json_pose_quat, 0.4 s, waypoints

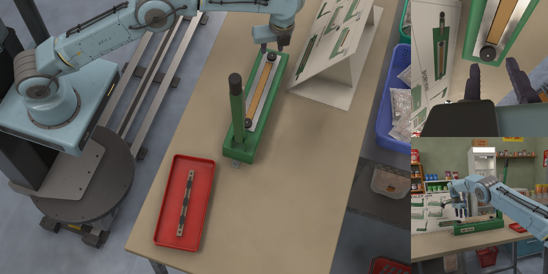R 674 312 125, 0 0 -100, -88 -48 0, 37. Base. Camera 823 -599 1329, -18 42 -89, 94 34 -3
{"arm": {"position": [0.674, 0.312, 0.125], "rotation": [0.002, -0.861, 0.509, 0.001], "gripper": 0.037}, "base": [0.000, 0.000, 0.000]}

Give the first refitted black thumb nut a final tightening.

{"arm": {"position": [0.676, 0.316, 0.095], "rotation": [0.004, -0.862, 0.507, 0.001]}}
